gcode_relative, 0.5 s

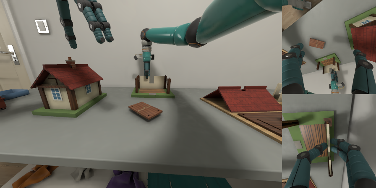R 575 -552 102, 1 -6 -100, 65 -76 5, 6, tips 0 -13 145, 12 11 146, -12 11 147. L 441 -160 238, 4 -25 -97, 99 17 0, 126, tips 0 75 145, 12 -74 147, -12 -74 147. Base. Head -46 18. Camera 159 -67 182, 66 -68 -31, -72 -70 0

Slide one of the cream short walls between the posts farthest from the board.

T1 G91 G1 X0.0 Y0.0 Z0.0 A0.0 B0.0 C0.0 S13.7
T1 M100 (thumb) 0.0 -1.7 0.0
T1 M100 (index) 0.0 1.6 -0.1
T1 M100 (middle) 0.0 1.6 -0.1
